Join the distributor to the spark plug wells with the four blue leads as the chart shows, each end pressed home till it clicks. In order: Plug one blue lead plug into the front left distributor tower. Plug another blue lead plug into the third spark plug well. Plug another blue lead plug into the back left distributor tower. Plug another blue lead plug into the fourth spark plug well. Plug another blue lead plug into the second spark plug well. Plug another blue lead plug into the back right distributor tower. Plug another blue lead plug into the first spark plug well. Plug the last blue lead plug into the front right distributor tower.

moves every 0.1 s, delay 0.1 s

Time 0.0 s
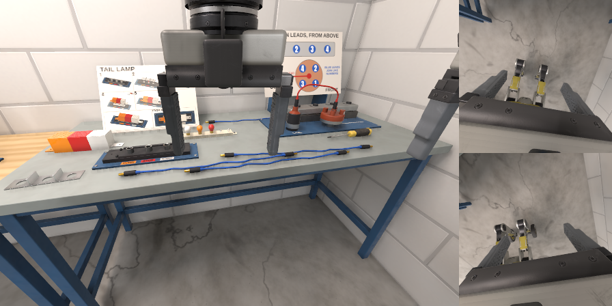C530 R578527304500600500600500500110e613485242 L500526304500600500600500500110e431483285 E500529

hold
R500499500 L500498500
R500494500e500494500 L500494500e500494500
R500488500e500488500 L500489500e500488500
R500483500e500482500 L500484500e500482500
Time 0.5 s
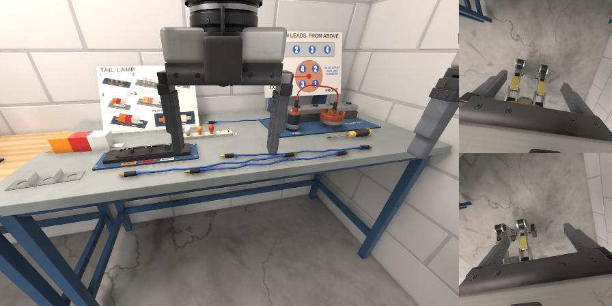C530 R578527304500600500600500500110e613486242 L500525304500600500600500500110e431484285 E500529

R500480500e500480500 L500479500e500480500
R500475500e499477500 L500474500e501478499
R500475500e499478500 L500475500e501478499
R500477500e500479500 L500478500e500479500
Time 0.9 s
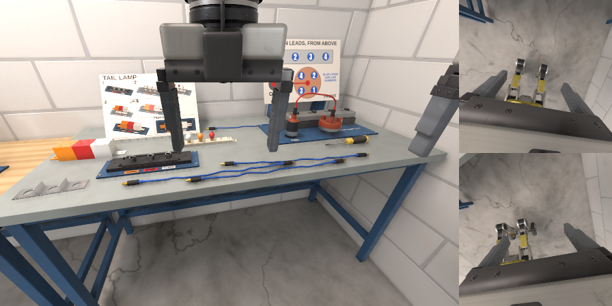C530 R578526304500600500600500500110e613486242 L500524304500600500600500500110e431484285 E500529

R500478500e500479500 L500478500e500479500
R500480500e500479500 L500479500e500479500
R500480500e500479500 L500479500e500479500
R500479500e500479500 L500480500e500479500
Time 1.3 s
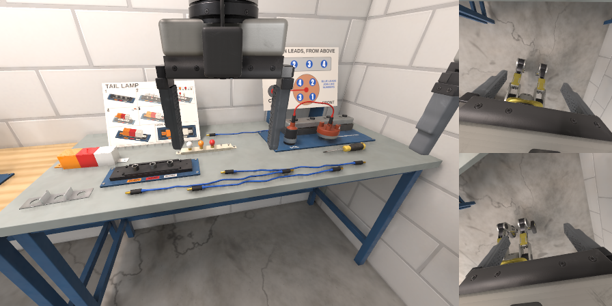C530 R578526304500600500600500500110e612486242 L500524304500600500600500499110e431484285 E500529

R500479500e500479500 L500480500e500480500
R500480500e500479500 L500480500e500480500
R500479500e500479500 L500479500e500479500
R500479500e500479500 L500479500e500479500
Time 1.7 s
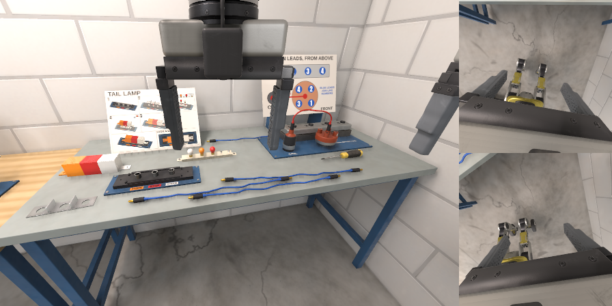C530 R578526304500600500600500500110e612486242 L500524304500600500600500500110e431484285 E500529

R500479500e500479500 L500479500e500479500
R500481500e501480500 L500480500e500480500
R500480500e500480500 L500480500e500480500
R500480500e500480500 L500481500e500480500
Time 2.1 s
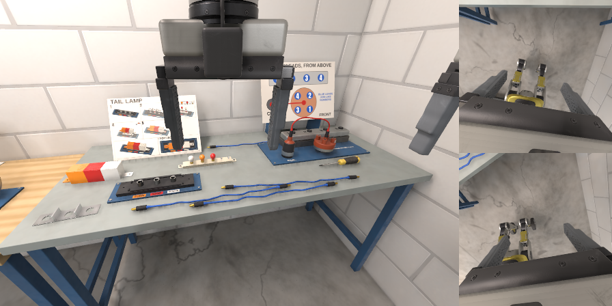C530 R578526304500600500600500500110e612486242 L500524304500600500600500500110e431484285 E500529

R500480500e500480500 L500481500e500480500
R500481500e501480500 L500481500e500480500
R500483500e501481500 L500483500e499480501
R500488500e502483500 L500487500e499483502
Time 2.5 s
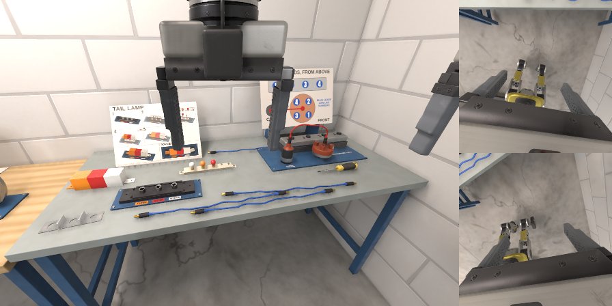C530 R578526304500600500600500500110e612486242 L500524304500600500600500499110e431484285 E500529

R500494500e501490500 L500493500e499490501
hold
hold
hold
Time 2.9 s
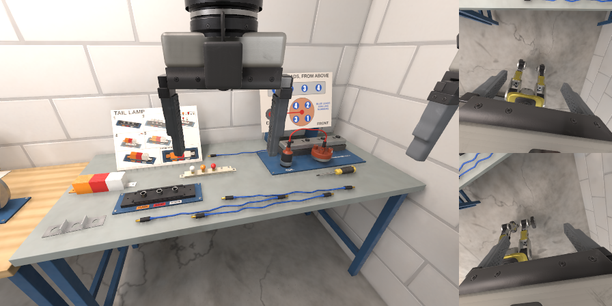C530 R578528304500600500600500500110e613485242 L500526304500600500600500500110e431483285 E500529

hold
R500499500
E500509
E499532
E499560
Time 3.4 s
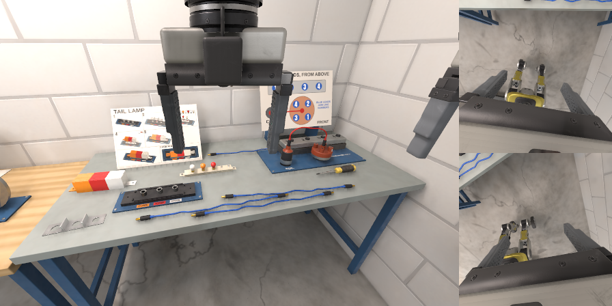C531 R578527304500600500600500500110e613485242 L500525304500600500600500500110e431483285 E500530

E499578
E499573
E499549
hold
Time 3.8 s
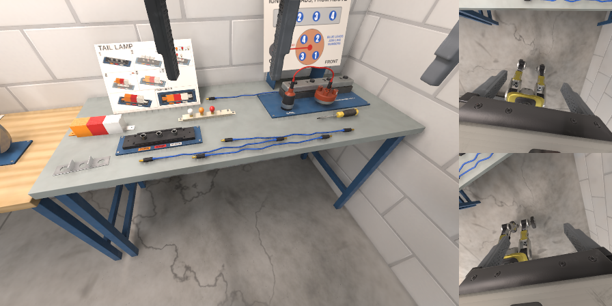C548 R578521308500600500600500500110e613479246 L499520308500600500600500500110e431477289 E500547

hold
hold
hold
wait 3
L501500499499500499500
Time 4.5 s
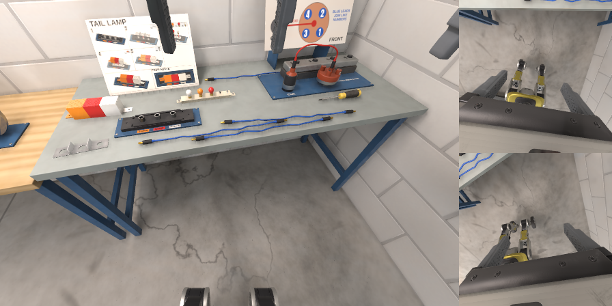C551 R578520309500600500600500500110e613478247 L499519309500600500600500500110e431476289 E500550

L504501498498499498500
L507503497497497496500e499500500
L511504495495496493500e498500499
L514504493493495490500e496501500
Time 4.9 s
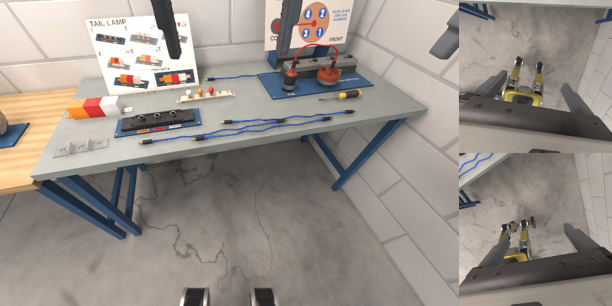C551 R578520309500600500600500500110e613478247 L501520308504600497600496503110e431477290 E500550

L518504491492493488500e496502501
L521503490490491487500e495502501
L525501490487488485500e495503501
L528499490485486483500e494503501
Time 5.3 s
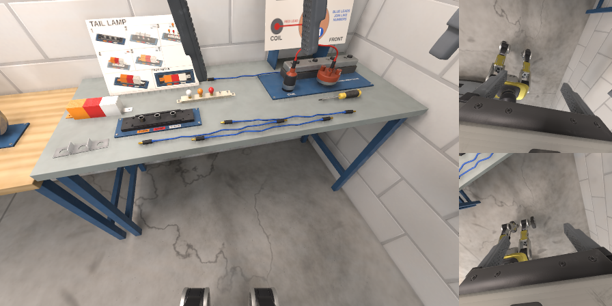C551 R578521309500600500600500500110e613478247 L509521304523596485597479516110e429477290 E500550

L530495492483483482500e493504501
L531491496481480481500e492504501
L531487501479477480500e492504501
L531483508477474480500e491505500
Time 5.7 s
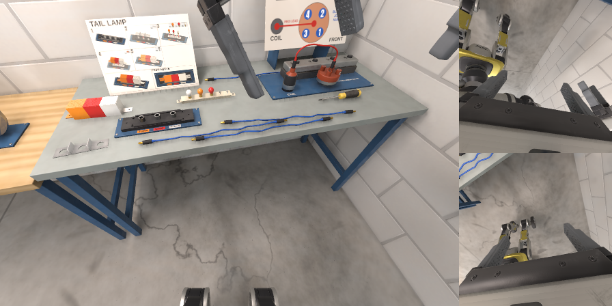C551 R578521309500600500600500500110e613478247 L523519301553580472580463548110e426479290 E500550

L528480516475471480500e491505500
L525479526473468480500e490505501
L519479537472466480500e490505501
L511482549470463481500e490506500
